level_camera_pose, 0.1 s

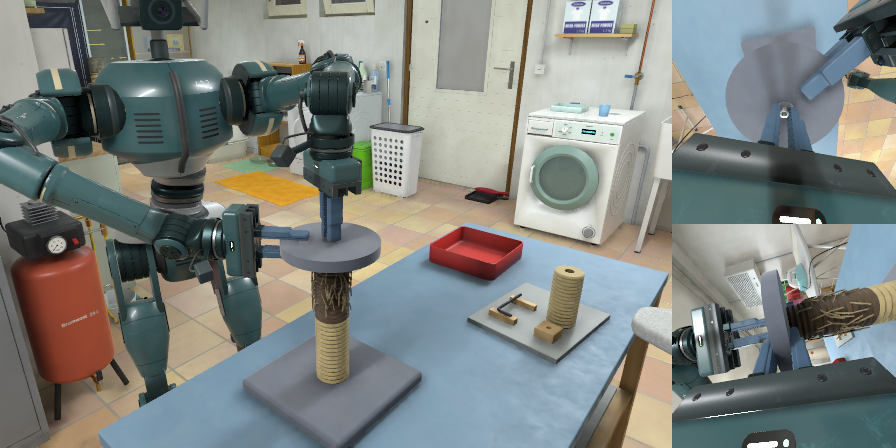R -58 313 723, 99 1 -13, -1 100 0, 18. L -11 290 717, -1 100 0, -43 -1 90, 12. Base. Camera 587, 0 36 93, 100 1 0
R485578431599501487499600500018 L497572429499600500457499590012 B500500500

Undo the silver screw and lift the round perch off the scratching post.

R486578431599501487499600500000 L498572429499600501417499556000
